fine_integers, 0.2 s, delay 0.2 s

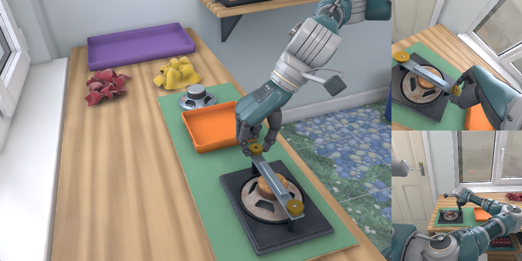R 607 -139 92, 0 0 -100, 99 12 0, 11, tips 15 29 124, 15 66 126, 6 44 73, -10 40 65, -21 39 58. Camera 779 347 521, -8 -80 -59, -98 16 -8
60749,-13861,9246,20820,23451,15,1096,1542,2899,12443,1483,6621,12604,642,4367,7279,-1008,4016,6504,-2126,3913,5848

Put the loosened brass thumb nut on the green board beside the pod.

60743,-13941,10483,20826,23441,20,0,1637,4549,11947,1777,4471,11902,646,4372,6864,-1004,4009,6097,-1999,3918,5429
